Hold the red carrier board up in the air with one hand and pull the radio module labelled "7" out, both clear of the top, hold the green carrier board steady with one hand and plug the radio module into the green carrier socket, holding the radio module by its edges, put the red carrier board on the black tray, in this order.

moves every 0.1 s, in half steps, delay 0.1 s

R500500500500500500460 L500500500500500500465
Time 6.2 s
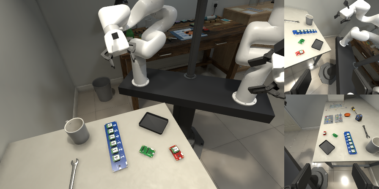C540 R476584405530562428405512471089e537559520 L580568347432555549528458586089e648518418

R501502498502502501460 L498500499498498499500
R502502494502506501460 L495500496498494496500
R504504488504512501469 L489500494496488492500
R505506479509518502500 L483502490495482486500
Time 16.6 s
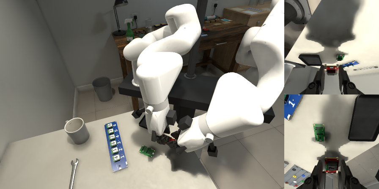C540 R515621332515598492546500589043e544560437 L523622328449582527454500411034e620531384

R501500498500500500460
hold
hold
R500500500
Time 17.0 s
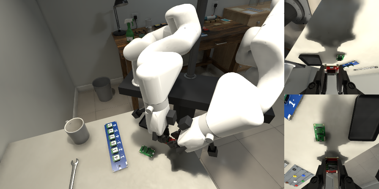C540 R515621332515598492546500589027e544560436 L524622328449582527454501411034e620531384

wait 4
R500500500499500502500
R502498501495500504500
R502498501494500505500
R502498501495500504500
R500498500499500502500
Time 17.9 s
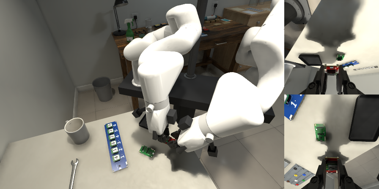C540 R515621332513599489546504589027e546561439 L524622328449582527454500411034e620530384

R500500500506500499500
R501500498512500497500
R500500497515502494500
R498498499508502496500
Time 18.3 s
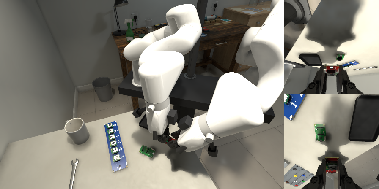C540 R515621332514599494546499589027e543560435 L524622328449582527454501411034e620531384

R500496500499500502500
R502498501491500506500
R502498501487500508500
hold
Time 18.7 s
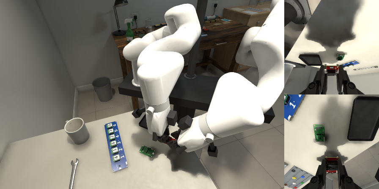C540 R515621332513599492546501589027e545561438 L524622328449582527454500411034e620531384

R500498500499500502500
R498498499508500496500
R500496500513500492500
R498496499510500493500
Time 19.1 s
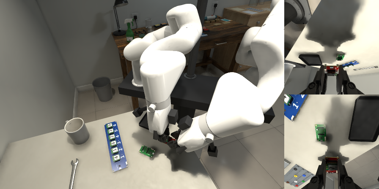C540 R515620332513599493546500589027e543560435 L523622328449582527454500411034e620530384

hold
R503498500493500502500
R502496501488500506500
R502496501488500506500
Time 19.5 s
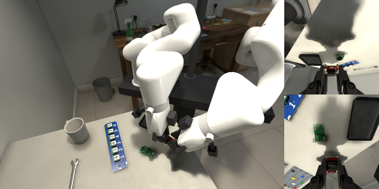C540 R515620332513599494546500589027e544560437 L524622328449582527454501411034e620531384

R500496500
R500496500504500498500
R500496500508500496500
R498496499508500496500
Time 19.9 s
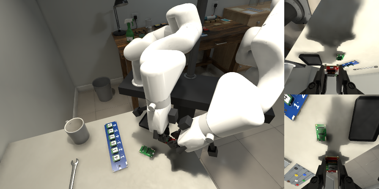C540 R515620332512599492546502589027e544560437 L523622328449582527454500411034e620530384

R500496500505500496500
R500496500501500498500
R500496500496500502500
R502500501
